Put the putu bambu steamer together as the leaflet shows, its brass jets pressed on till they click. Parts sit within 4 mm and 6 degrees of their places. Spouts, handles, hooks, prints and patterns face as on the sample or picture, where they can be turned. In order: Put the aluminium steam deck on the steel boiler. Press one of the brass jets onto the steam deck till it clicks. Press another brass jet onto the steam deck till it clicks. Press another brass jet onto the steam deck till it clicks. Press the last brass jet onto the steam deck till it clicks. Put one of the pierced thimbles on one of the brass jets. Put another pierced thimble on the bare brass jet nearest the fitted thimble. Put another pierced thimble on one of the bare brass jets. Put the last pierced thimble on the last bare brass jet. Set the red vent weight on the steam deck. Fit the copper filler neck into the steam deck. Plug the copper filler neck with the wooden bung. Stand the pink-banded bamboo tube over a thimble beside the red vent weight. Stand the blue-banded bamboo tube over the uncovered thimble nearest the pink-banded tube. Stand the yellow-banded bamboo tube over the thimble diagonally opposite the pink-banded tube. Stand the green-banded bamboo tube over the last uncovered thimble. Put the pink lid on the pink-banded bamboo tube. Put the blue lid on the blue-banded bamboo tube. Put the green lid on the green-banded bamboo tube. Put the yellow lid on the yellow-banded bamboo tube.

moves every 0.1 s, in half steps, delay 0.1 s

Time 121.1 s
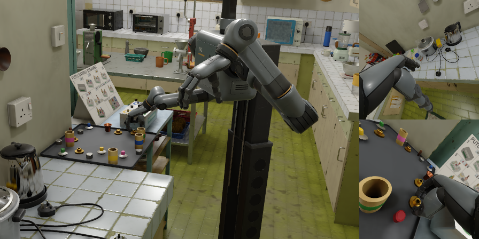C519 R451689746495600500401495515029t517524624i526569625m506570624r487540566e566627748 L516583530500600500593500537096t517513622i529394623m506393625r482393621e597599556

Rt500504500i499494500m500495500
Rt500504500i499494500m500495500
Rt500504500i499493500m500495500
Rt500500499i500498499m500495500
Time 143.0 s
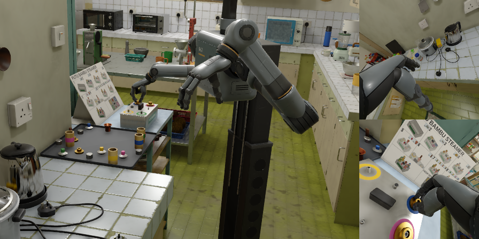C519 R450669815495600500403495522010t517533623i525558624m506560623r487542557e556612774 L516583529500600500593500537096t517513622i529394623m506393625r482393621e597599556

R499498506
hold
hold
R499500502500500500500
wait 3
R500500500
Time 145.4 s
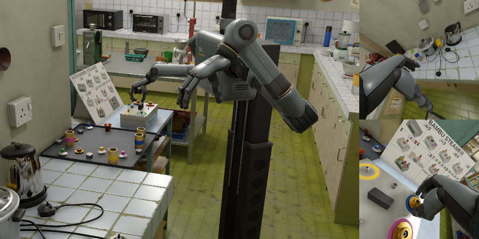C519 R450669816495600499403495522035t517520623i526572625m506572624r487540565e556612774 L516583530500600500593500537096t517513622i529394623m506393625r482393621e597599556

R495484491
R485472478502498501500
R467468455502494501500
R454472435500492500500
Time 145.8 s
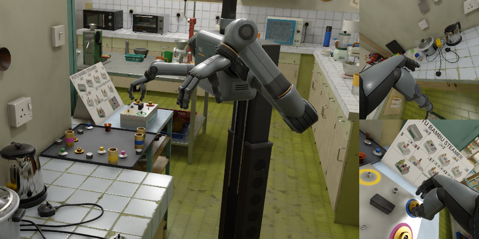C519 R447665812494600500402494521035t517521623i526572625m506572624r487540566e557612774 L516583530500600500593500537096t517513622i529394623m506393625r482393621e597599556

R444480422500490500500
R442488416500490500500
R439494413500490500500
R441498414500490500500
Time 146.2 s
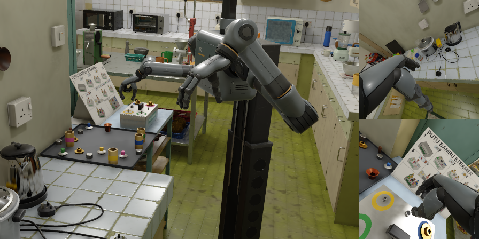C519 R436661795494600500401494514035t517521623i526573625m506572624r487540566e551614774 L516583530500600500593500537096t517513622i529394623m506393625r482393621e597599556

R439500413500488500500
R441504416500490500500
R441506416500490500500
R441508416500490500500
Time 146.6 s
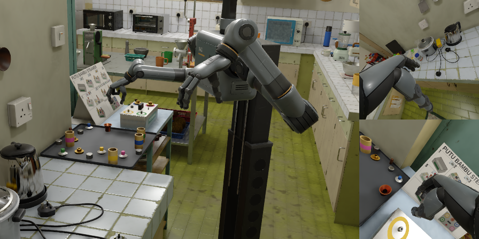C519 R423662776495600500400495507035t517521623i526573625m506572624r487540566e541619774 L516583530500600500593500537096t517513622i529394623m506393625r482393621e597599556

R441510414500490500500
R441512414499488502500
R441514414499488502500
R441516414500490500500
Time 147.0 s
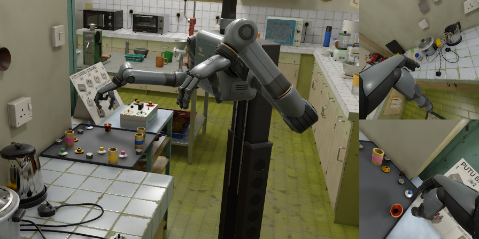C519 R410664757495600499400495498035t517521623i526573625m506572624r487540566e527624771 L516583530500600500593500537096t517513622i529394623m506393625r482393621e597599556

R442518416500490500500
R442520416500490500500
R442522416500490500500
R442526416499490502500
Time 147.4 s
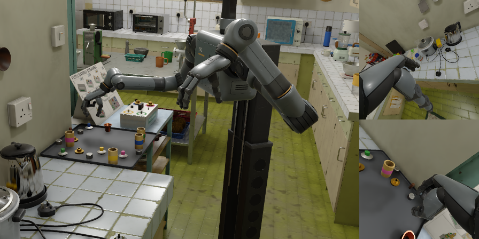C519 R397668738496600499401495491035t517521623i526573625m506572624r487540566e512629765 L516583530500600500593500537096t517513622i529394623m506393625r482393621e597599556

R444530417499490502500
R447534421502490501500
R456536435501492503500
R467538451499494502500
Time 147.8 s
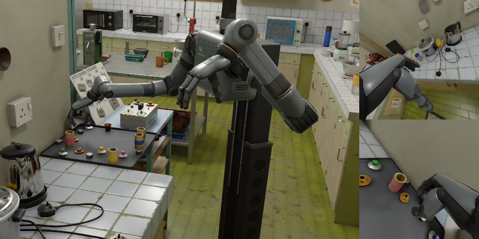C519 R385675721495600499402495483035t517521623i526573625m506572624r487540566e498631754 L516583530500600500593500537096t517513622i529394623m506393625r482393621e597599556

R480532470
R491522485
R498514495
R500510500
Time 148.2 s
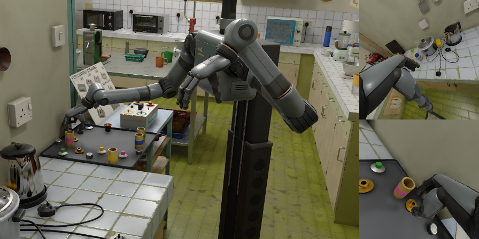C519 R381681715495600499402495481035t517521623i526573625m506572624r487540566e493632748 L516583530500600500593500537096t517513622i529394623m506393625r482393621e597599556

R500506500500498500500
hold
R499498502500500500500
hold
hold
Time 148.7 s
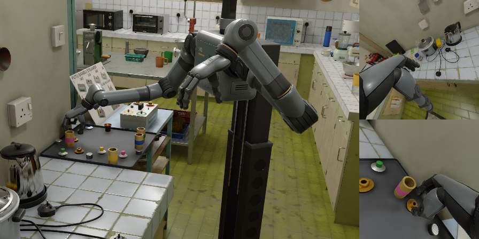C519 R381682715495600499402495481035t517521623i526573625m506572624r487540566e493632748 L516583530500600500593500537096t517513622i529394623m506393625r482393621e597599556

R500502500
R499514502
R497526503
R497528501
R500520500
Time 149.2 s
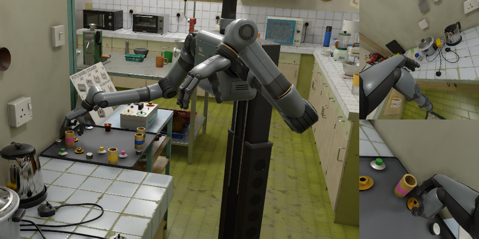C519 R381685715495600499402495481035t517521623i526573625m506572624r487540566e493632747 L516583530500600500593500537096t517513622i529394623m506393625r482393621e597599556

R500510500
hold
hold
hold
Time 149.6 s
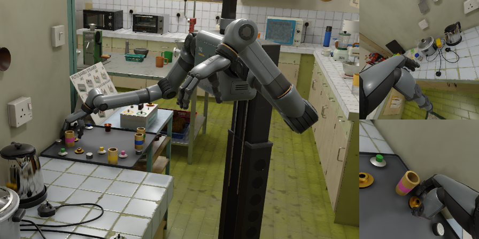C519 R381688715495600499402495481035t517521623i526573625m506572624r487540566e493633746 L516583530500600500593500537096t517513622i529394623m506393625r482393621e597599556

Rt500504500i500495500m500496500
hold
Rt500504500i500495500m500496500
Rt500504500i499495500m500496500
Ri500495500m500496500
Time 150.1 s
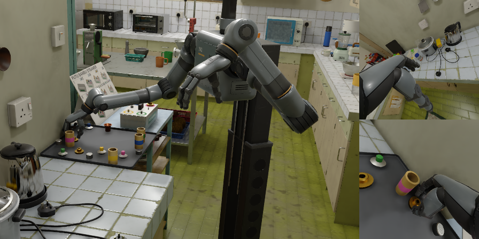C519 R381688715495600499402495481026t517525623i525567625m506568624r487540566e493633746 L516583530500600500593500537096t517513622i529394623m506393625r482393621e597599556

Rt500503500i499495500m500496500
Rt500503500i499494500m500496500
Rt500503500i499494500m500496500
Rt500504500i499494499m500496500
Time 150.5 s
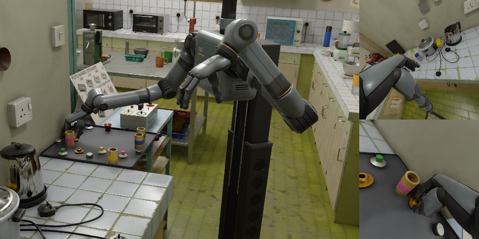C519 R381688715495600499402495481017t517528623i525561625m506563624r487540566e493633746 L516583530500600500593500537096t517513622i529394623m506393625r482393621e597599556

Rt500499500i500500499m500496500
Rm500496500
Ri500501500m500496500
Rt501507498i500497499m500498499
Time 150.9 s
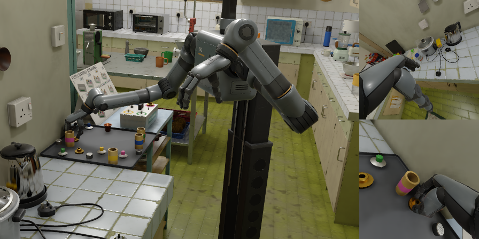C519 R381688715495600499402495481016t517527624i525560624m506559625r487540566e493633746 L516583530500600500593500537096t517513622i529394623m506393625r482393621e597599556

Rt502518495i499492498m500495497r500500498
Rt501519495m500495497r500500497
Rt501519494i499491497m500493496
R503490503t502520493i499489496m500491496r500500497
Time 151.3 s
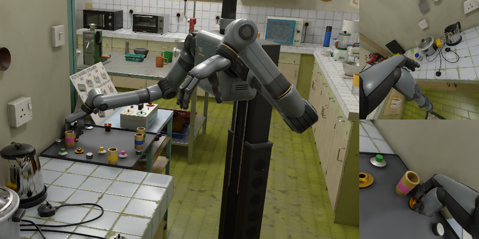C519 R381688715495600499402495481011t517531623i525560625m506559624r487540564e493633746 L516583530500600500593500537096t517513622i529394623m506393625r482393621e597599556

R504476511t503521492i499488495m500490495r500500497
R516462524498502499500t503522492i499487495m500489495
R539454541498504499500t503521493r500500497
R557452555500504500500t504525491i499486495m500487494
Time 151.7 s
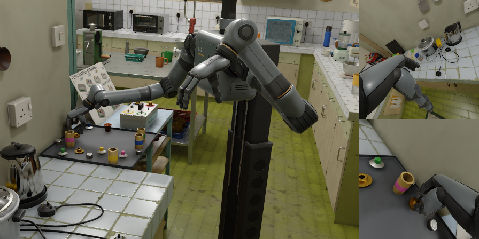C519 R383682719495600498402495482010t516532623i525559624m506559624r487540561e494632749 L515583530500600500593500537096t517513622i529394623m506393625r482393621e597599556

R568456560500504500500t504528489i499484494m500486493r500501497
R573462562500504500500t505531487i499482493m500485492
R576466561500504500500m500484492r500501498
R578468562501504498500r500501499
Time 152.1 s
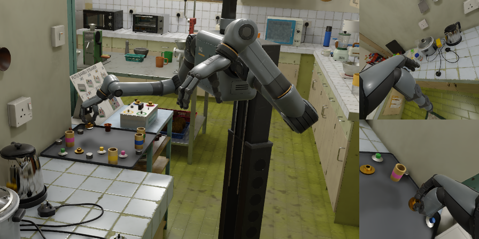C519 R398673732494600499401494485009t516533623i525559625m506559624r487541558e509631761 L516583530500600500593500537096t517513622i529394623m506393625r482393621e597599556

R579470560501504498500r500501499
R581472561500506500500t504528487i499482492m500482490r500501499
R582472562498506499500
R581474559499504497500t503525489i498480491
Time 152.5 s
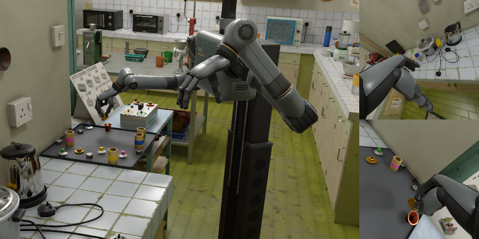C519 R416667745494600499401494489004t517537622i525558625m506558625r486542557e527626769 L516583530500600500593500537096t517513622i529394623m506393625r482393621e597599556

R582478557501504498500
R584482558500506500500
R584482558
R585484556501504498500
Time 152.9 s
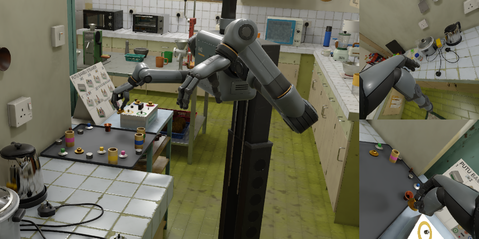C519 R434662758494600499400494492004t517537622i524558625m506558625r486542556e547619772 L516583530500600500593500537096t517513622i529394623m506393625r482393621e597599556

R587488557501506498500
R581494550e579460478
R570500541500504500500e563488460
R552506527e544510454
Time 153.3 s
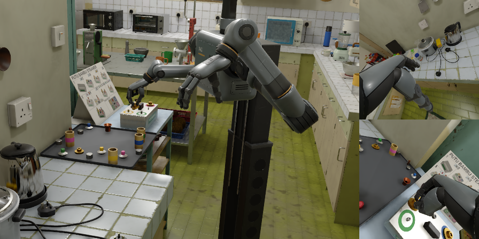C519 R452660770494600499400494495004t517537622i524558625m506558625r486542556e566609770 L516583530500600500593500537096t517513622i529394623m506393625r482393621e597599556

R534512512e525514463
R518512503e511514474
R508510501e504516480
R503506499e499514487
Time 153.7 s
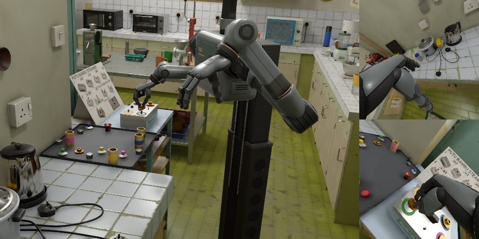C519 R458662773494600500400494496004t517537622i524558625m506558625r486542556e573611762 L516583530500600500593500537096t517513622i529394623m506393625r482393621e597599556

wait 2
R500500500
hold
Rt502525490i498480491m500481489
hold
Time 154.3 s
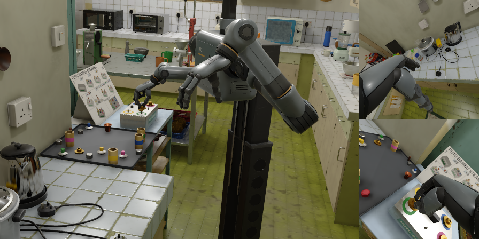C519 R458663773495600500400495496004t517537622i524558625m506558625r486542556e573613760 L516583530500600500593500537096t517513622i529394623m506393625r482393621e597599556

hold
R499494508496492505500e497500501
R496490515492482509500e495502502
R496490515490474513500e493504501
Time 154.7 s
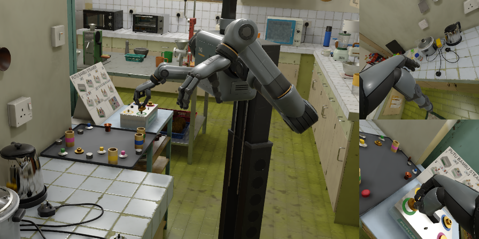C519 R458662773493600498400493494005t517536623i524558625m506558625r486542556e573613760 L516583530500600500593500537096t517513622i529394623m506393625r482393621e597599556

R499492513489472515500e492508499
R501492509490472518500e492516494
R501492507492472518500e489520491
R503494503492470518500e486516496
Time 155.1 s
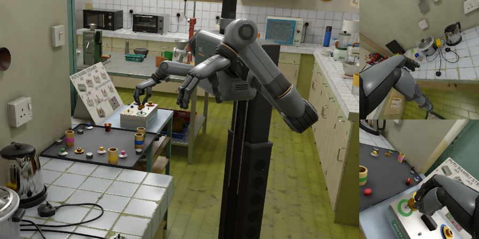C519 R457661776484598489405481475005t517536623i524557625m506558625r486542556e571615759 L516583530500600500593500537096t517513622i529394623m506393625r482393621e597599556

R504496502492470518500
R504496502494472519500
R506496502494472519500
R507498499494474519500
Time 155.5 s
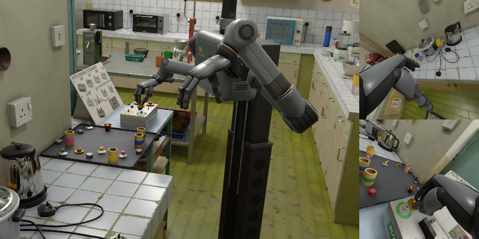C519 R458660776473594479416467457005t517536623i524557625m506558625r486542556e568618759 L516583530500600500593500537096t517513622i529394623m506393625r482393621e597599556

R506498496496476520500
R507498494497482516500
R507500494498488510500
R504502495498492504500
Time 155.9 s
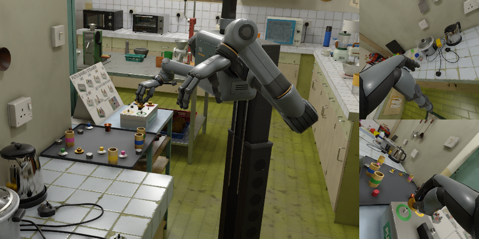C519 R459659775465589471430454445005t516536623i524557625m506558625r486542556e565620759 L516583530500600500593500537096t517513622i529394623m506393625r482393621e597599556

R504504495499496502500
R504510495499498502500
R502514496
R501512498
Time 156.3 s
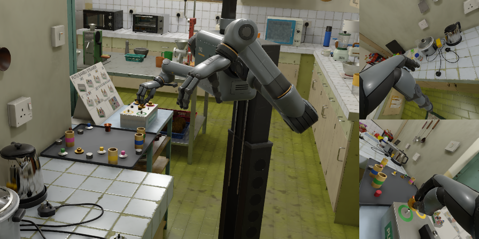C519 R460660774463588469434452442005t516536623i524557625m506558625r486542556e565621758 L516583530500600500593500537096t517513622i529394623m506393625r482393621e597599556

R500510500
hold
hold
Rm500481488
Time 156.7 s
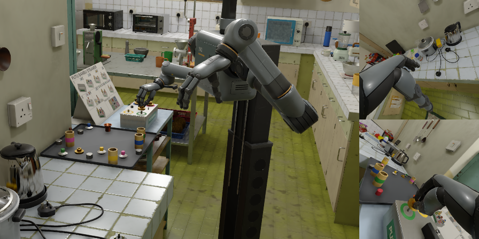C519 R460662774463588469434452442005t516536623i524557625m506558625r486542556e564622758 L516583530500600500593500537096t517513622i529394623m506393625r482393621e597599556

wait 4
R500502500503500499500
R500506500505500493500
R498510499505500493500
R498510499502500496500
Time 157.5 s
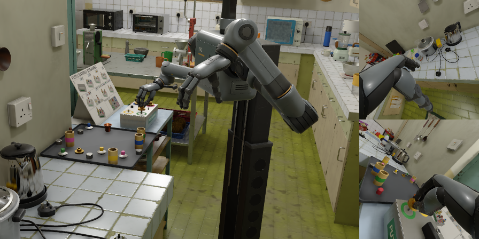C519 R460663774465589470433454441005t516536623i524557625m506558625r486542556e564621758 L516583530500600500593500537096t517513622i529394623m506393625r482393621e597599556

R500510500501500498500
R500510500
R500510500
R500510500
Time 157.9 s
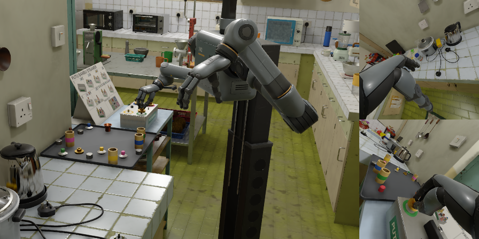C519 R460666774467590472432456441005t516536623i524557625m506558625r486542556e564622759 L516583530500600500593500537096t517513622i529394623m506393625r482393621e597599556

R500510500
R500510500
R500512500
R500512500
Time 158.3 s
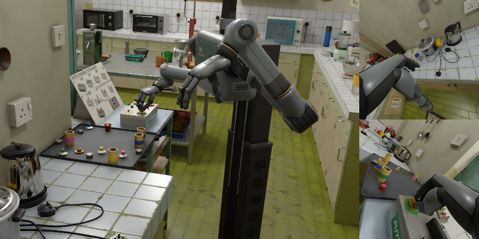C519 R459668774467590471432456441005t516536623i524557625m506558625r486542556e563622758 L516583530500600500593500537096t517513622i529394623m506393625r482393621e597599556

R500514500t503525489m500480487
R500516500
R500518500
hold
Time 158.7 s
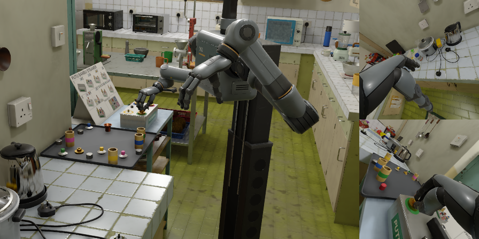C519 R459669774466590471433456441005t517537622i524558625m506558625r486542556e563623758 L516583529500600500593500537096t517513622i529394623m506393625r482393621e597599556

R499502502t504529486i499482492m500483491
hold
R497502501
hold
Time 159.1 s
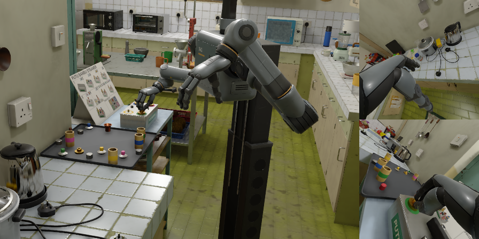C519 R459668774467590471432456441004t517537622i524558625m506558625r486542556e563623758 L516583530500600500593500537096t517513622i529394623m506393625r482393621e597599556

hold
hold
R501512498
R501520498
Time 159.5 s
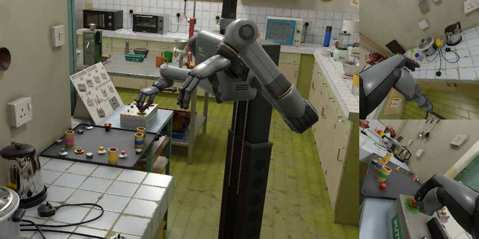C519 R459668774467590471432456441004t517537622i524558625m506558625r486542556e563623758 L516583530500600500593500537096t517513622i529394623m506393625r482393621e597599556

R500526500
R500532500
R500536500
R499538497
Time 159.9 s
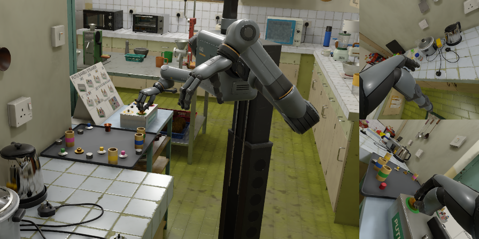C519 R460669774465589472433455441004t517538622i525559625m506559625r486542556e562623758 L517583529500600500593500537096t517513622i529394623m506393625r482393621e597599556

hold
R501536494
R501528492
R502520490
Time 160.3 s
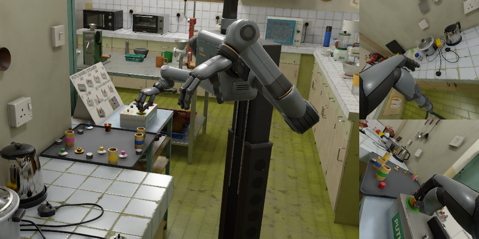C519 R459669775464589472433454442004t517539622i525559625m506559625r486542556e562623758 L516583530500600500593500537096t517513622i529394623m506393625r482393621e597599556

R501512492
R501506494
R501500494
R501498492
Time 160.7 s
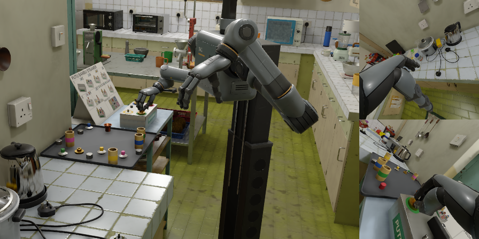C519 R459669775466590472432456441004t517538622i525559625m506559625r486542556e563623758 L516583530500600500593500537096t517513622i529394623m506393625r482393621e597599556

R501496494
R501496494
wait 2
R501498498500500500500
hold
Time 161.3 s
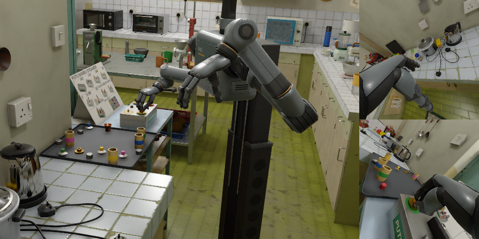C519 R460669774467590472432456441004t517538622i525559625m506559625r486542556e563623758 L516583530500600500593500537096t517513622i529394623m506393625r482393621e597599556

hold
hold
R500498500500500500500
hold
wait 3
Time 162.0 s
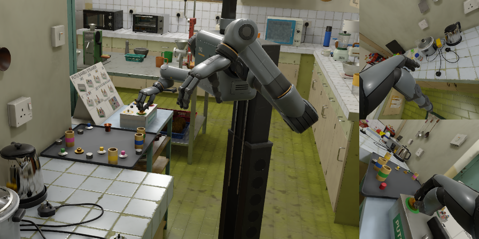C519 R460669774466590472432456441004t517538622i525559625m506559625r486542556e563623758 L516583530500600500593500537096t517513622i529394623m506393625r482393621e597599556

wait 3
R500500500t503522490i499485494m500486492
R501498498t501509497i500494498m500494498
R500498496t500499500i500501500m500501500
R500498496499498497500t500499500
Rt500499499i500503500m500503500
Rt500499499i500504500m500503500
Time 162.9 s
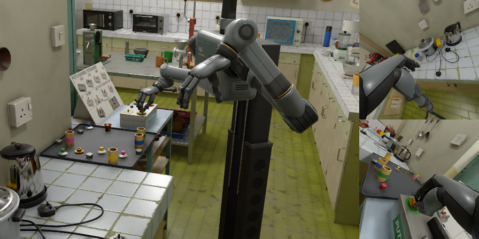C519 R460668774467590471432457441008t516535622i525559625m506560625r486542556e563623758 L516583530500600500593500537096t517513622i529394623m506393625r482393621e597599556

Rt500496500i501506500m500507500r500500501
Rt501488501i501510500m500510500r500499505
Rt501485501i501510500m500510499r500497506
Rr500498507
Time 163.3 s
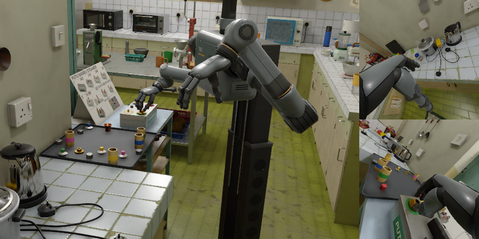C519 R459668774467590471432457441021t517530622i525567625m506568625r487542559e563622758 L516583530500600500593500537096t517513622i529394623m506393625r482393621e597599556

Rt500487502r500499505
Rt500495501r500500504
R500498500t500501501
R499482497t500504500
